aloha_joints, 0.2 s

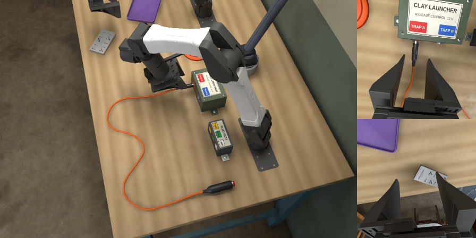R joints 0 23 77 78 88 0, 400 -292 119, 3 4 -100, -1 100 4, 75. L joints 42 30 82 85 78 35, 245 54 84, -34 2 -94, 9 100 -1, 45. Camera 432 705 1051, -12 -46 -88, -97 26 -1
[0.727, 0.520, 1.425, 1.477, 1.355, 0.604, 0.60, 0.006, 0.405, 1.340, 1.364, 1.533, -0.003, 1.00]

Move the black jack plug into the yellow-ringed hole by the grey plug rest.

[0.728, 0.521, 1.426, 1.481, 1.354, 0.619, 0.60, 0.006, 0.405, 1.340, 1.364, 1.533, -0.003, 1.00]
